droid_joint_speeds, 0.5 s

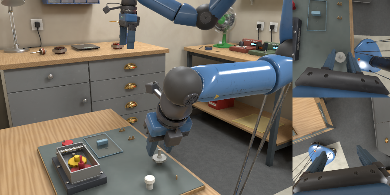R joints -1 31 86 2 -113 147, 619 -196 240, 8 2 -100, 56 -83 3, 94. L joints 39 -8 100 31 -95 85, 383 318 58, 28 -43 -86, -84 -54 0, 36. Torso joints 796. Base. Camera 267 942 400, 22 -92 -31, -97 -23 -1

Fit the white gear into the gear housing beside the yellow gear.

[0.00, 0.00, 0.00, 0.00, 0.00, 0.00, 0.00, -0.01, 0.00, 0.00, 0.00, 0.02, 0.02, 1.00, 0.000, 0.000, 0.000, 0.000]
